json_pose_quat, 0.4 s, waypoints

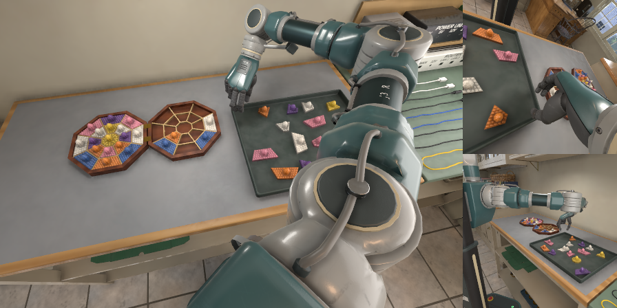R 416 -437 871, 1 1 -100, -23 97 0, 36, tips 15 21 124, 24 72 125, 6 72 125, -10 41 66, -21 40 59. Base. Head -46 57. Camera 101 -56 1342, 37 -39 -84, -72 -69 0
{"arm": {"position": [0.416, -0.437, 0.871], "rotation": [0.006, -0.116, 0.993, 0.003], "gripper": 0.036, "thumb": [0.015, 0.021, 0.124], "index": [0.024, 0.072, 0.125], "middle": [0.006, 0.072, 0.125], "ring": [-0.010, 0.041, 0.066], "little": [-0.021, 0.040, 0.059]}, "base": [0.000, 0.000, 0.000], "head": [-0.804, 0.999]}

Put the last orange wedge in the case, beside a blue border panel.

{"arm": {"position": [0.378, -0.506, 0.860], "rotation": [0.004, -0.117, 0.993, 0.002], "index": [0.024, 0.071, 0.125], "middle": [0.006, 0.071, 0.125], "little": [-0.021, 0.039, 0.060]}, "head": [-0.803, 0.998]}
